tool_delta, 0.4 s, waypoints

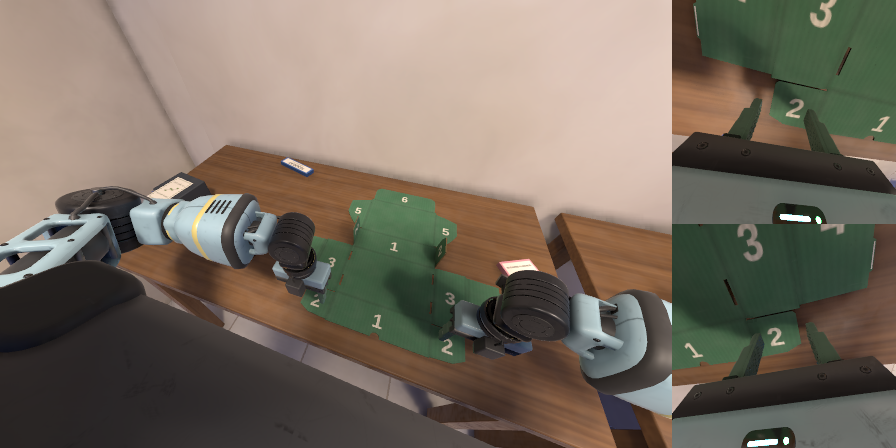R 262 514 133, -7 100 3, 94 8 -34, 60. L -65 515 239, 5 100 -2, 94 -5 -33, 60. Base. Head 20 48. Camera 542, 0 74 67, 100 0 0

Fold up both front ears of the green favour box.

R501501517500500500501 L501500517500500500500 B500500500 E498500
